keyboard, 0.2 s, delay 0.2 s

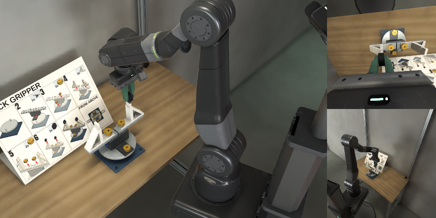R -120 885 945, 0 100 1, -70 0 -72, 16. Base. Camera 1131, 0 71 70, 100 0 0

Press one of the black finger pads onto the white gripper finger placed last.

> x16
